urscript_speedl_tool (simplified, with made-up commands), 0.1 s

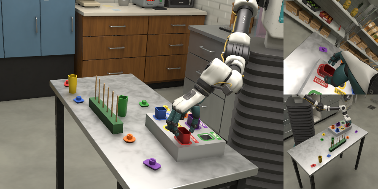R 180 552 1119, 1 100 0, -94 1 -35, 43, tips 15 18 125, 24 76 125, 6 76 125, -10 40 66, -22 39 60. Base. Camera 641, 3 36 93, 100 -7 0

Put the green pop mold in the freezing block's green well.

speedl(in_tool([-0.096, 0.033, -0.136, 0.08, 0.01, 0.26]), a=5)
rq_move(106)
set_thumb([0.000, 0.000, 0.000])
set_index([0.000, 0.000, 0.000])
set_middle([0.000, 0.000, 0.000])
set_ring([0.000, 0.000, 0.000])
set_little([0.000, 0.000, 0.000])
set_base([0.000, 0.000, 0.00])
